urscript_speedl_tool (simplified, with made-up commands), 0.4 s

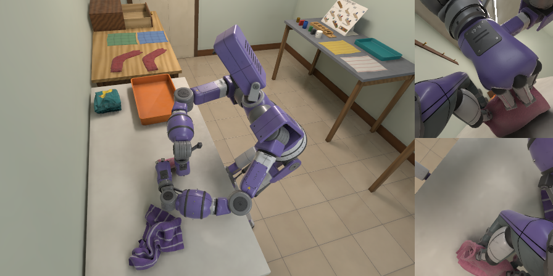R -74 957 760, -23 63 75, 18 78 -60, 2, tips 14 31 125, 21 48 125, 6 49 126, -13 47 122. L -158 950 743, -22 62 75, 18 78 -60, 3, tips 18 -34 124, 22 -51 126, 9 -53 127, -13 -47 122. Base. Camera 1034, 4 71 70, 100 -5 0

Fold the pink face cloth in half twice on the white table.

right: speedl(in_tool([-0.001, 0.065, -0.024, -0.22, 0.01, 0.00]), a=5)
right: rq_move(255)
right: set_thumb([0.000, 0.000, 0.000])
right: set_index([0.000, 0.000, 0.000])
right: set_middle([0.000, 0.000, 0.000])
right: set_ring([0.000, 0.000, 0.000])
left: speedl(in_tool([-0.001, 0.065, -0.020, -0.23, 0.00, -0.01]), a=5)
left: rq_move(254)
left: set_thumb([0.000, 0.000, 0.000])
left: set_index([0.000, 0.000, 0.000])
left: set_middle([0.000, 0.000, 0.000])
left: set_ring([0.000, 0.000, 0.000])
set_base([0.000, 0.000, 0.000])
